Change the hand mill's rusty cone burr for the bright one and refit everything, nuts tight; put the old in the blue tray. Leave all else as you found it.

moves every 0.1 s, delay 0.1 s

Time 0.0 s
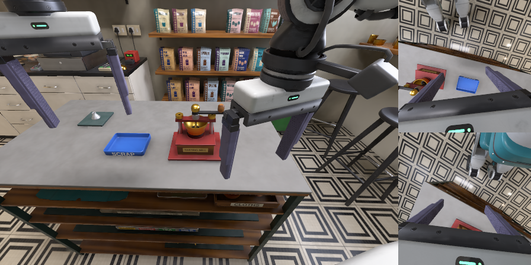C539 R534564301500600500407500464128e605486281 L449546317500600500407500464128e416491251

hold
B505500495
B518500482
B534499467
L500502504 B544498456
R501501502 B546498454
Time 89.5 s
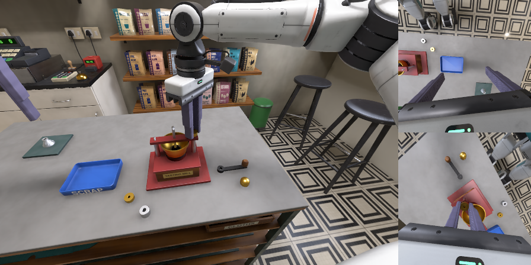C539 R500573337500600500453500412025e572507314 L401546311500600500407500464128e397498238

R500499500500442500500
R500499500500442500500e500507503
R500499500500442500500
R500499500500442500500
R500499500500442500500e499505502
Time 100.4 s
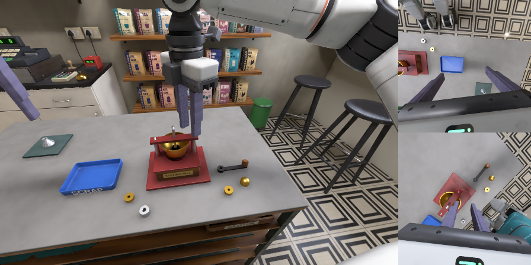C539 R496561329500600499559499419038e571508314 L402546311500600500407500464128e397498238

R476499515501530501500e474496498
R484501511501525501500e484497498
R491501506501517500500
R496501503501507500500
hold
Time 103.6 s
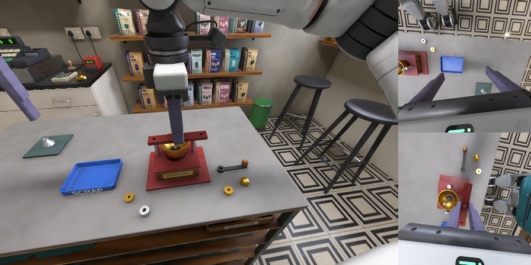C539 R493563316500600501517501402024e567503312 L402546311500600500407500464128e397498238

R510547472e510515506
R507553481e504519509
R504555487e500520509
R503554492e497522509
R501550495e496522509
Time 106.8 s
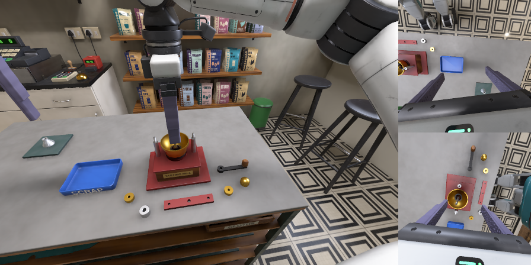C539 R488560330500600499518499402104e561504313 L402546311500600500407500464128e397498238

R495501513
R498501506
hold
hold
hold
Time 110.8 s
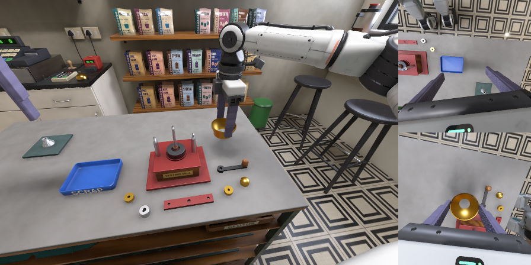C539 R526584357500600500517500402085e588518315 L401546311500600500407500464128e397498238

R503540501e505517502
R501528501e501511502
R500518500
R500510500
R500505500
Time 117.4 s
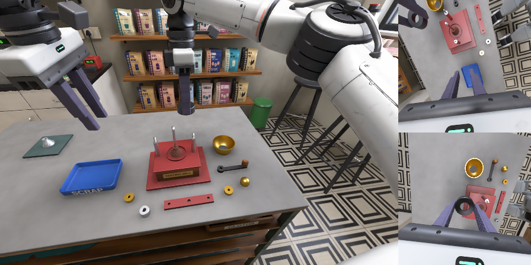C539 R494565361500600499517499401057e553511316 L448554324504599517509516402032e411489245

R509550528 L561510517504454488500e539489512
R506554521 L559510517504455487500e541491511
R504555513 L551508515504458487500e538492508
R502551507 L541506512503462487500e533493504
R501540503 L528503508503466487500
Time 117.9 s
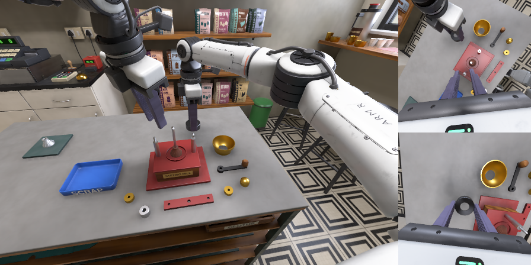C539 R498594373500600499517499401057e550526319 L479559333507596528582511443032e433483251

R500528501 L517502505502471489500
R499518500 L508501502501483493500
R499511500
R500505500
R500501499 L499499500500500500500
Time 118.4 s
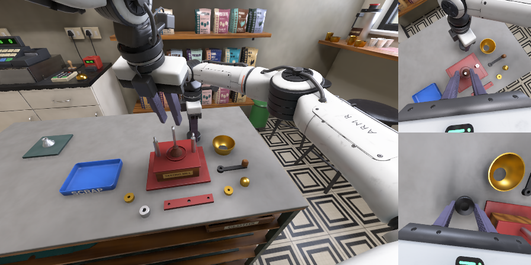C539 R498606374500600500517500402057e551534320 L486560336509594533597500475032e441481251

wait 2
R500499500
hold
L500502499
L501510498
L502520498
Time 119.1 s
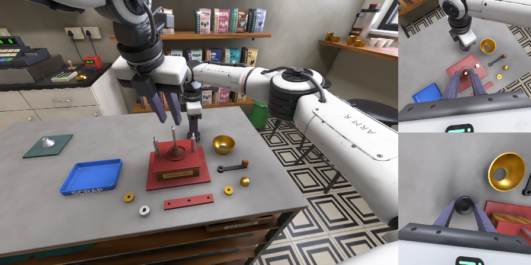C539 R498607374500600500517500402057e551534320 L486560336509594533597500475032e441481251

L502533499501500500500
L501543499
L500541499
L500533500e500512512
L500523500e498510509
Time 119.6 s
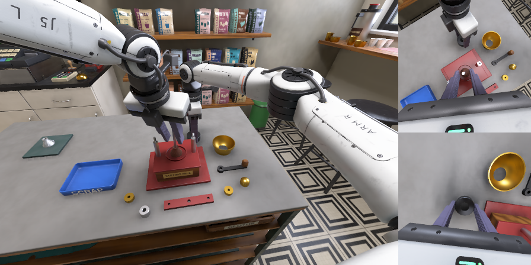C539 R498607374500600500517500402057e551534320 L486578335509594533597500475032e442485255

L500514500500500500468
L500506500
L500502499
hold
hold
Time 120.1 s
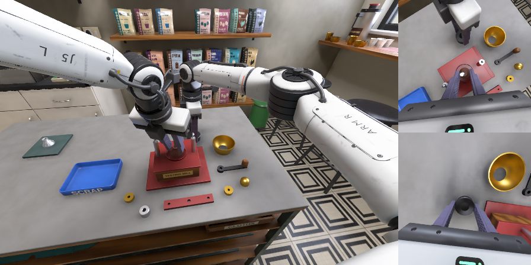C539 R498606374500600500517500402057e551534320 L486586335509594533597500475020e442488258

hold
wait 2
L500488500
L500474500
L500457500
L500446500
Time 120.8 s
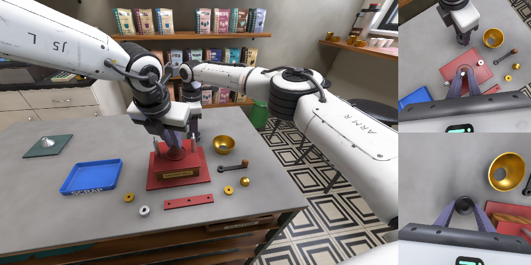C539 R498606374500600500517500402057e551534320 L486580335509594533597500475017e441486256

L500445500
L498452499500499500500
L489467498500497500500
L477481496500496500500
L459492494499494500500e480493485
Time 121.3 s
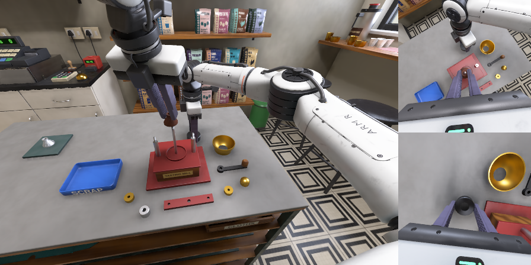C539 R498606374500600500517500402057e551534320 L485556335508594534597500476017e438480250

L445499491499491500500e468497483
L439504490500489500500e458505485
L438509490499489500500e457510486
L440515491499488501500e459513488
L442520491500487501500e459518489
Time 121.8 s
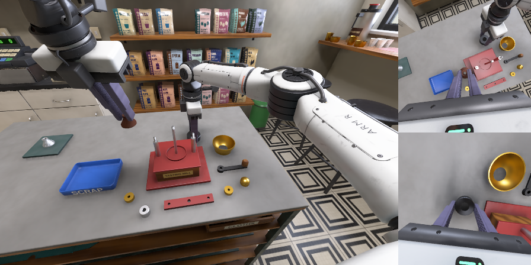C539 R498606374500600500517500402057e551534320 L455554330503594534600499493017e419481241

L446528491500488500500e458526491
L450536491500488500500e461531494
L459545493500489501500e469530497
L468551495501491501500e475532501
L478555497501493500500e478536505
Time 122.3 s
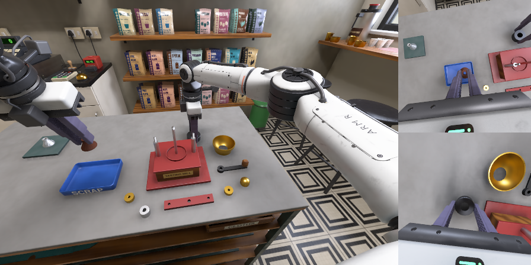C539 R498607374500600500517500402057e551534320 L427573325495594533599500516017e398495236

L487555498500494500500e485532509
L494545499
L499533499e495518507
L501521499e495516504
L500513500e496512502
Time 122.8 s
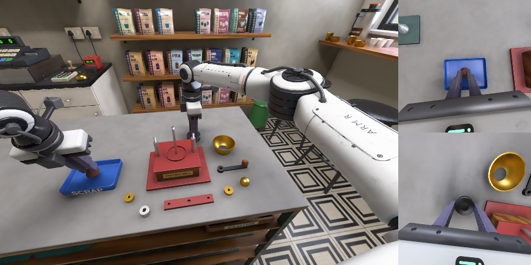C539 R498607374500600500517500402057e551534320 L420599324491594533597500525017e390511240

L500506500
hold
hold
L500501500500499500515
hold
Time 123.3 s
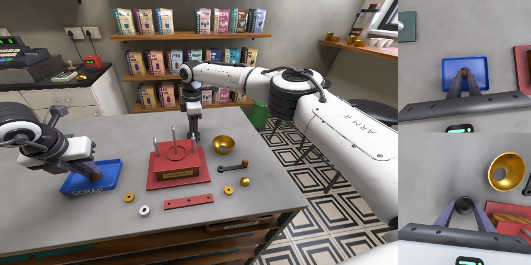C539 R498606374500600500517500402057e551534320 L420602324491594533597500525017e389514241

hold
hold
hold
hold
L499495500
L499487500
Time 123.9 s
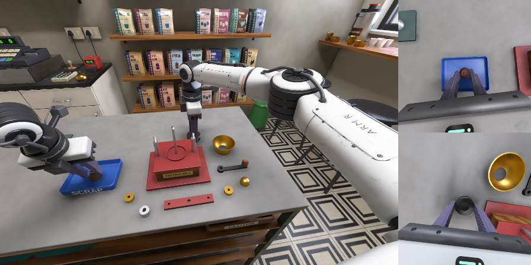C539 R498606374500600500517500402057e551534320 L420603324491594533597500525032e390514241

L491483504501499500500
L478485512502498501500
L464489520503497502500
L453493525504495502500
L446496528505494503500
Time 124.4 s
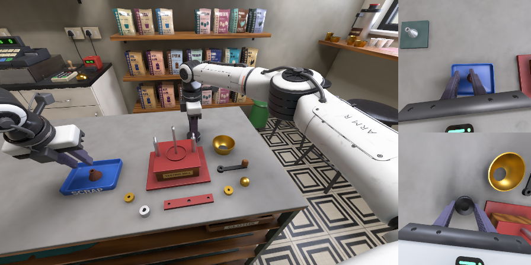C539 R498606374500600500517500402057e551534320 L411595329489593536596501528032e388513239

L444497529507493504500
L444498530508492504500e501508507
L444498530508492504500e503509510
L444499530508492504500e504514512
L445500530508492503500e507516516
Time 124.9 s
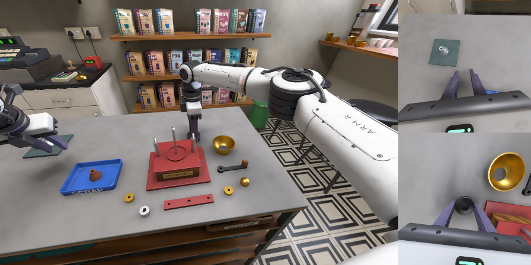C539 R498607374500600500517500402057e551534320 L383594343479588543592502540032e388519242

L449499528508493503500e508518517
L458499523507494503500e508519516
L469500517506496503500e507515513
L480499512505497502500e505510509
L489499508e505505506
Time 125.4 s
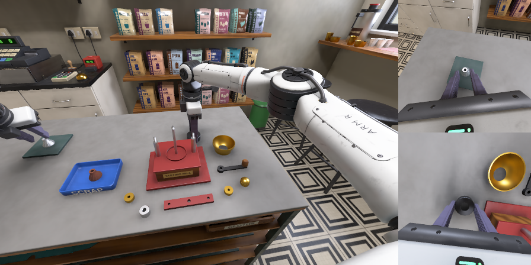C539 R498606374500600500517500402057e551534320 L355594357469580551586500552032e392528251

hold
hold
hold
hold
hold
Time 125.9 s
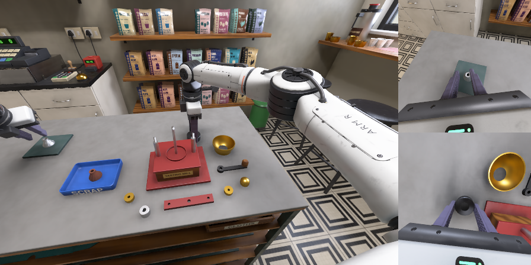C539 R498606374500600500517500402057e551534320 L352594359468579552585500553032e393530252

L505506502
L509512504
L507515503
L501514501500500500468
L499509500
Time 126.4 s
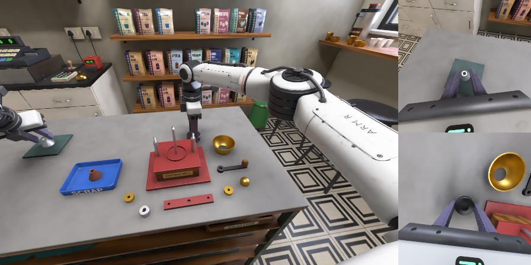C539 R498606374500600500517500402057e551534320 L354599361468579552585500553032e394531253

L500503500
hold
hold
hold
hold
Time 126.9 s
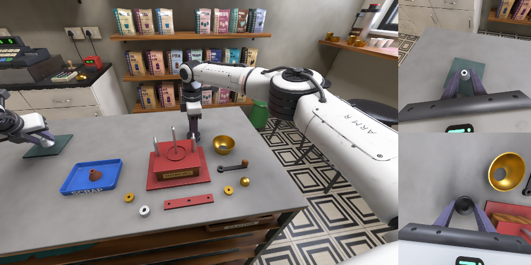C539 R498606374500600500517500402057e551534320 L354601361468579552585500553026e394533254

hold
hold
hold
L501489499
L503476499
L511461498500502500500
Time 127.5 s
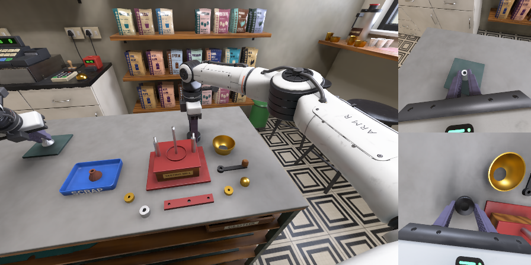C539 R498606374500600500517500402057e551534320 L355598360468579552585500553017e394532253

L521453496499504500500
L532452493499506500500
L542458492498507499500
L548465490498508499500
L553471490498509499500
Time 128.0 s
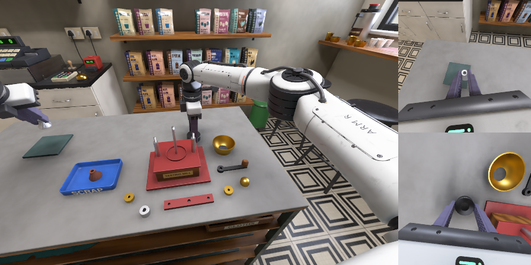C539 R498607374500600500517500402057e551534320 L371574358473580554590501544017e392518247

L556477489498510499500
L558481489498511499500e503482491
L559483488499512499500e504482493
L560486488499512499500
L561489488499512499500
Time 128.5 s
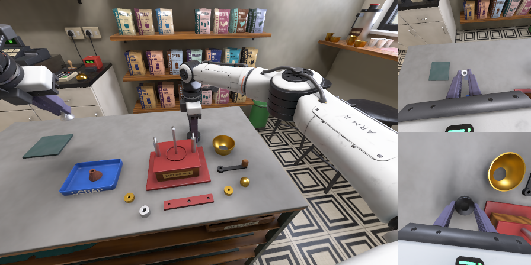C539 R498607374500600500517500402057e551534320 L402562351485581556597501525017e393507241

L561490488499513499500
L560491488500513499500
L560493488501512499500
L560495488501512499500e512489505
L560495488501512499500
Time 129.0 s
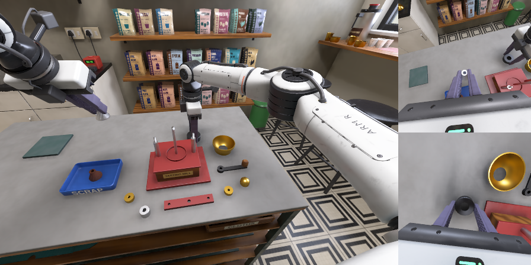C539 R498607374500600500517500402057e551534320 L436558345499581558600500502017e397502242

L561496487501511500500
L561497487501510500500
L560497488502509499500
L558497488502508499500
L550498489502507500500e523490510
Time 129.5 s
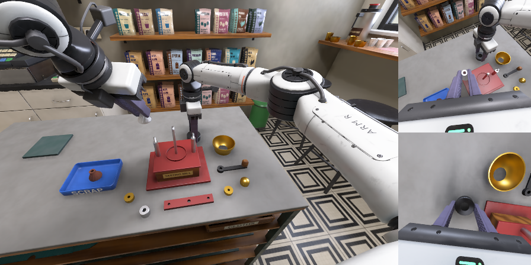C539 R498607374500600500517500402057e551534320 L470556338510580559599500483017e406496247

L540499491501506500500e520491508
L527500494501504499500
L516500497501502499500
L507500498
hold
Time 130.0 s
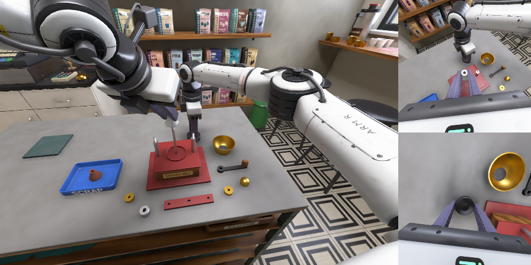C539 R498607374500600500517500402057e551534320 L486556335515579560597500476017e415492251

hold
hold
hold
L500505500
L500511500
L500517500
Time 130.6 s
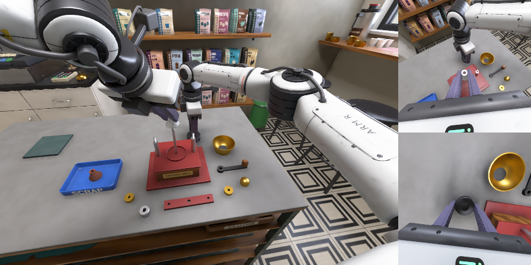C539 R498607374500600500517500402057e551534320 L486558335515579560597500475017e415493252

L500523499
L500533500
L500542500
L500542500e504513512
L500537499e504511510
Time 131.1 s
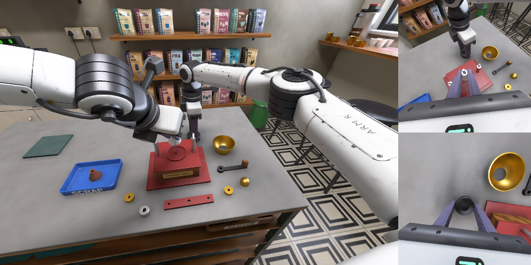C539 R498607374500600500517500402057e551534320 L486575335515579560597500476017e416498256

L500526499
L500516499
L500508500
hold
hold
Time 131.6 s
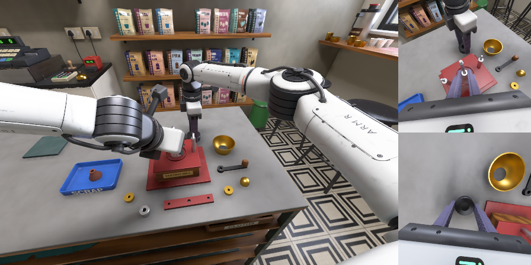C539 R498606374500600500517500402057e551534321 L486585335515578560597500475017e417502260

L500501499499501500515
hold
L500501500500500500500
L500500500
L500498500
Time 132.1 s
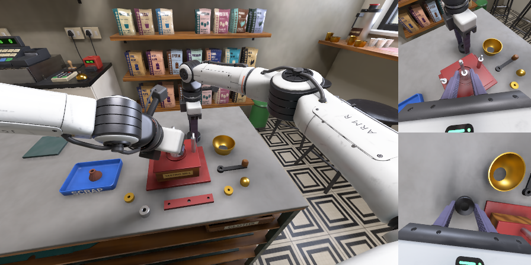C539 R498606374500600500517500402057e551534320 L486586335516579560597500475032e416502260

L500488500
R500497500 L500475500
R500488500 L500460500
R499475499e500485498 L500451500e500480484
R499459496e502476496 L499458500
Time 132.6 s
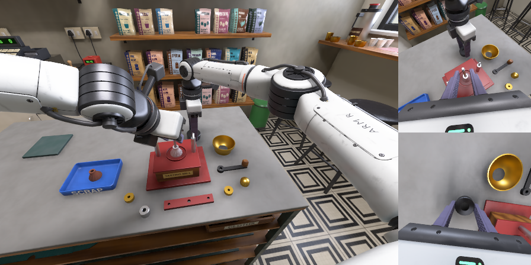C539 R498605374500600500517500401057e551533320 L486575335516578560597500475032e416498256

R498447492e500472496 L495472500
R496442486e502471494 L481486502
R493443479e503471493 L466496503
R490447470e506471492 L451500504
R488454462e508473492 L441500506
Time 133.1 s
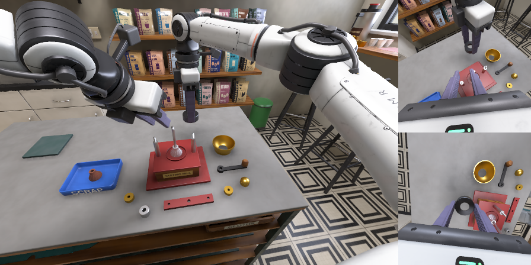C539 R495574366500600500517500402057e552518318 L476562336516579560597500475032e410495249

R486465454e510478492 L437500506
R484474449e509482493 L437499506
R486485453e506487494 L437500506
R489492462e503491496 L437500507
R492497473e501495498 L437501507
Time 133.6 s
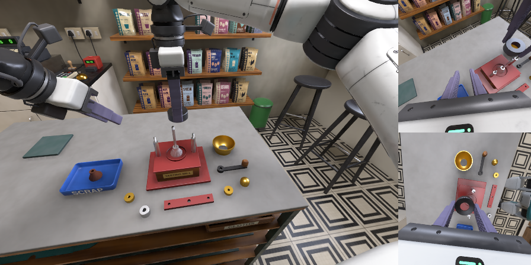C539 R488559341500600501517501402057e557506314 L441562339516578560597500475032e391505236

R494499484e499498499 L439500506
R497500492e500499499 L448500505
L458499504
L471499503
L483500502
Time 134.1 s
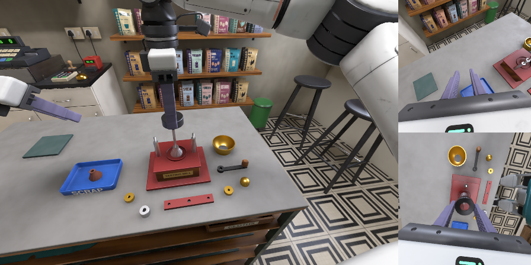C539 R486559335500600500517500402057e557505313 L412562342516578560597499475032e383513229

L492500501500499501500
hold
hold
hold
R498508500
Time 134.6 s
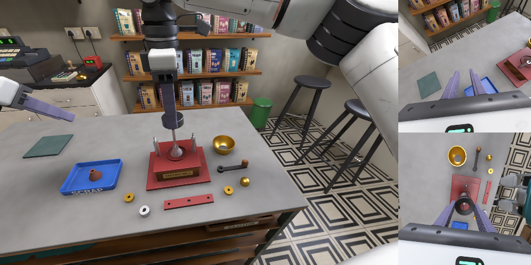C539 R486559335500600500517500402057e557505313 L409562342515579560597500475032e383514228

R497519500
R498532501
R500540501
R500543500e505517507
R500540499e503513505
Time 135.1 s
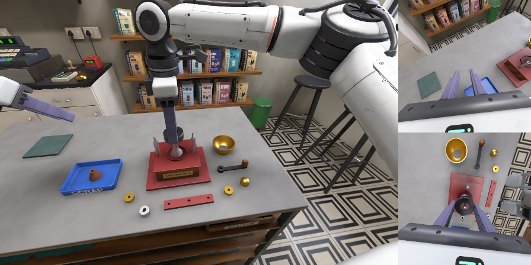C539 R486575335500600500517500402057e558511316 L409562342515579560597500475032e383514228

R500530499 L500500500
R500520500
R500513500
R500509500
R500504500
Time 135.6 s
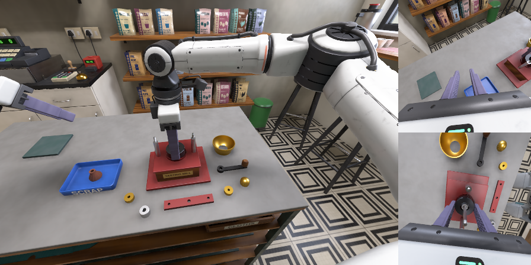C539 R486589335500600500517500402057e559517318 L409561342515579560597500475032e383514228

hold
hold
R500501500500500500516
hold
hold
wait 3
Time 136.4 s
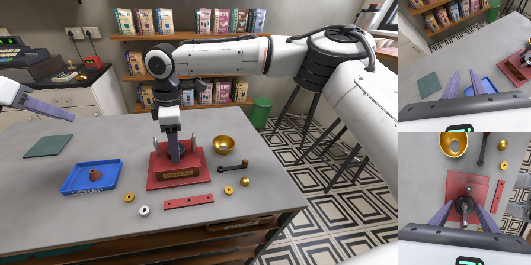C539 R486589335500600500517500401074e559517318 L409562342515579560597500475032e383514228

R500495500
R500485500
R500470500
R500456500e498478492
R500450500
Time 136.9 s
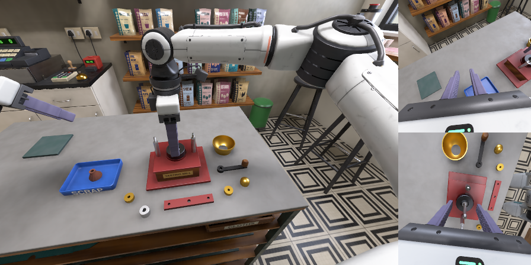C539 R486580335500600500517500401074e559515318 L409562342515579560597500475032e383514228

R500454500
R506466503500500500530
R516479508
R529491516
R542500522e533503501
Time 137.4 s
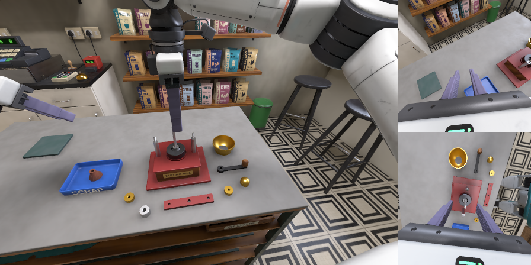C539 R489561337500600500517500402074e560506314 L409562342515579560597500475032e383514228

R549508525e538506500
R550514526e538510500
R547522525e535515500
R543531523e531518500
R536540519e526520500
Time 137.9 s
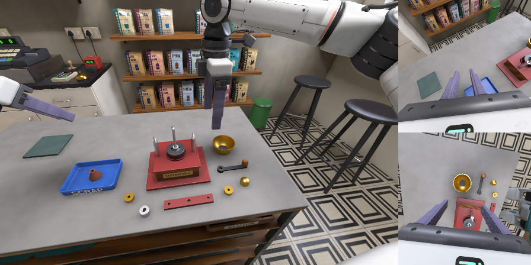C539 R516568351499600500517500401104e579511315 L409561342515579560597500475032e383514228

R528547514e521522501
R519547509e514521502
R510540505e508517502
R504530503e503512502
R501519501
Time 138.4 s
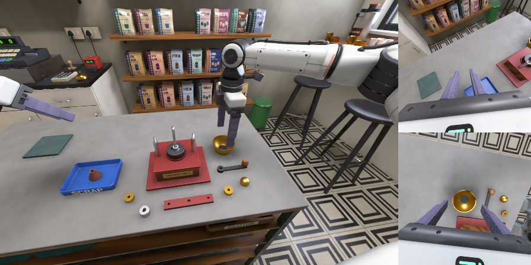C539 R528592357500600500517500402104e590522315 L409561342515579560597500475032e383514228

R500511500
hold
hold
hold
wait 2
R500508500
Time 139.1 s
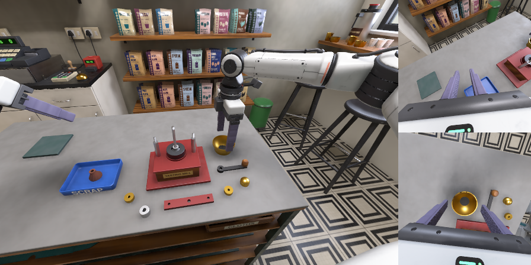C539 R528596358500600500517500401104e590524316 L409562342515579560597500475032e383514228

R499515500
R499516500
R499512500500500500460
R500507500500500500460
R500502500500500500460
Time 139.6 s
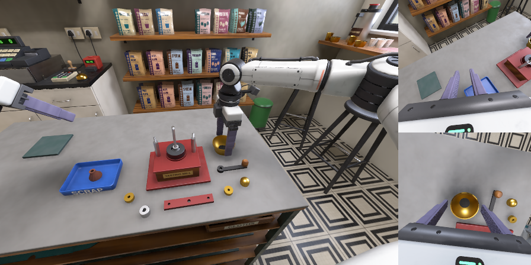C539 R527602358500600500517500401104e590527316 L409562342515579560597500475032e383514228

hold
hold
R500500500500500500460
R500500500500500500490
R500500500500500500490
R500500500500500500490
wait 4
R500490500
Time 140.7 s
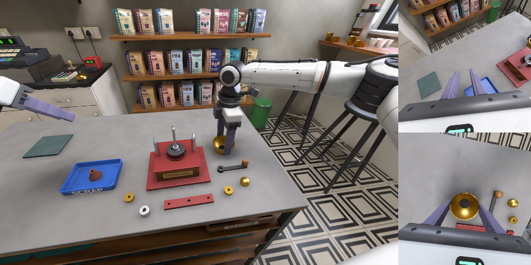C539 R527603358500600500517500401085e590527316 L409562342515579560597500475032e383514228

R499478500
R497463499e498483497
R494453497e496478496
R489447494e491477497
R483447491e485477498
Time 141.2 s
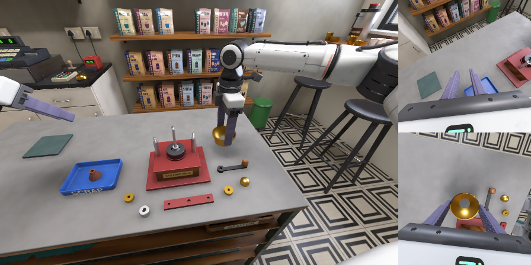C539 R526588357500600500517500401085e589521315 L409561342515579560597500475032e383514228

R476451487e479478499
R469456484e475479499
R462464481e470480499
R457471478e467484499
R455479476e465486498
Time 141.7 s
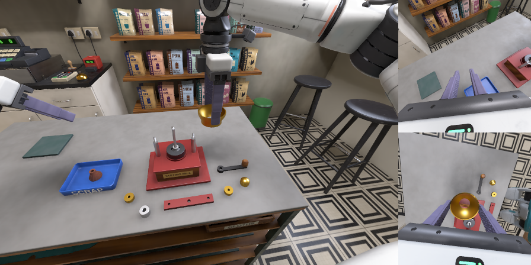C539 R511563349500600500517500401085e577509314 L409561342515579560597500475032e383514228

R455486476e465488497
R461492479e471492496
R469496484
R479498489
R487500493
